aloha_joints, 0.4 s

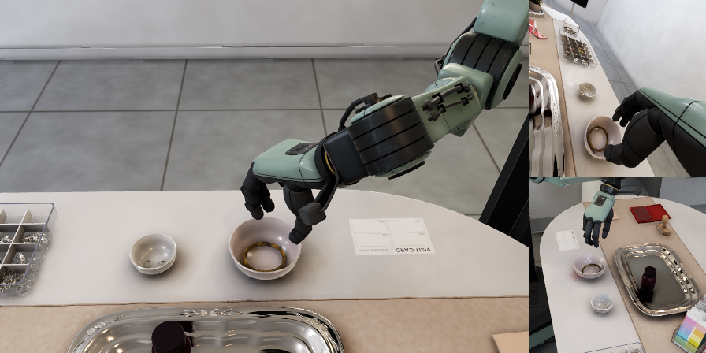R joints -57 32 78 -43 -111 83, 509 410 145, 4 -4 -100, 74 -67 5, 49, tips 19 22 148, 31 90 149, 8 90 149, -13 48 80. Torso joints 717. Camera 495 883 674, 6 -73 -68, -100 -8 0
[-0.994, 0.553, 1.363, -0.746, -1.934, 1.457, 0.42, 0.019, 0.022, 0.148, 0.031, 0.090, 0.149, 0.008, 0.090, 0.149, -0.013, 0.048, 0.080, 0.717]

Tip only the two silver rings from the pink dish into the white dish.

done
